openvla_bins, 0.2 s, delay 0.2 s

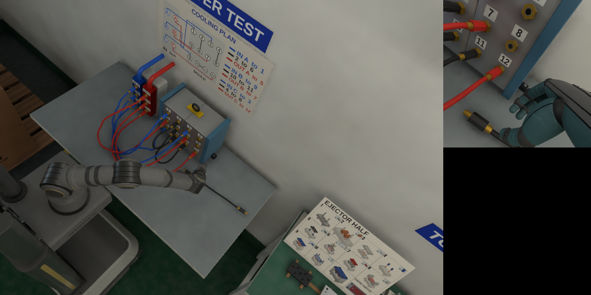R -119 118 1484, -36 29 89, 58 -67 45, 24, tips 12 21 105, 17 58 105, 3 58 105. Base. Camera 1392, 19 -50 -84

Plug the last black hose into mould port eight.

119 127 139 128 128 128 76 128 128 128 128 128 128 128 128 128 128 128 128
